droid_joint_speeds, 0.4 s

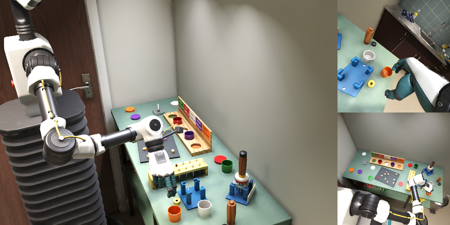R joints -15 59 105 21 -96 109, 315 -580 103, 0 0 -100, -9 -100 0, 61, tips 15 9 125, 23 85 126, 7 84 126, -10 40 66, -21 39 59. Torso joints 443. Base. Camera -25 -1441 873, 35 82 -46, 91 -41 -6

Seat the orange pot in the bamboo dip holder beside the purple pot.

[-0.03, 0.00, -0.39, -0.02, 0.49, -0.26, 0.36, 0.000, 0.000, 0.000, 0.000, 0.000, 0.000, 0.000, 0.000, 0.000, 0.000, 0.000, 0.000, 0.000, 0.000, 0.000, 0.000, 0.000, 0.000, 0.000]
